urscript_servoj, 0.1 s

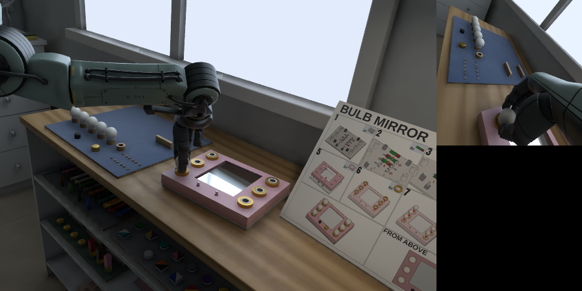R joints 32 11 79 36 -85 -82, 532 -141 74, -1 0 -100, 67 74 -1, 26, tips 19 32 149, 31 78 150, 8 78 150, -13 52 67. Torso joints 756. Base. Camera -21 -716 498, 69 58 -43, 67 -74 9
servoj([0.5665, 0.1981, 1.3805, 0.6344, -1.4859, -1.4288])
rq_move(197)
set_thumb([0.019, 0.032, 0.149])
set_index([0.031, 0.078, 0.150])
set_middle([0.008, 0.078, 0.150])
set_ring([-0.013, 0.052, 0.067])
set_torso([0.756])
set_base([0.000, 0.000, 0.0000])

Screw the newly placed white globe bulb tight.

servoj([0.5480, 0.0886, 1.5230, 0.5718, -1.3047, -1.1235])
rq_move(230)
set_thumb([0.021, 0.047, 0.146])
set_index([0.030, 0.070, 0.148])
set_middle([0.008, 0.072, 0.147])
set_base([0.000, 0.000, 0.0002])
